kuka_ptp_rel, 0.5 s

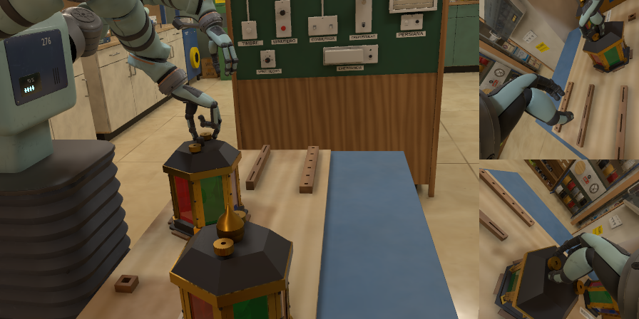R joints 116 26 -105 111 -139 81 -84, 425 40 201, 0 -1 -100, 100 0 0, 15, tips 7 19 105, 19 58 106, 6 37 60. L joints 62 107 -57 126 119 -51 11, 405 312 289, 0 0 -100, -79 61 0, 34, tips 13 -16 104, 20 -62 105, 6 -62 105. Torso joints 290. Base. Camera 720 -859 491, -23 91 -35, 97 21 -8

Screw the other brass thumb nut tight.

R: PTP_REL {A1 0.02, A2 0.04, A3 0.00, A4 0.11, A5 -0.05, A6 0.03, A7 0.07}
R: GRIP(0.0)
R: SET_thumb({thumb_x 4.6, thumb_y 11.5, thumb_z -0.5})
R: SET_index({index_x -2.0, index_y -12.1, index_z -2.0})
L: PTP_REL {A1 0.01, A2 0.06, A3 0.02, A4 0.10, A5 -0.04, A6 0.01, A7 0.08}
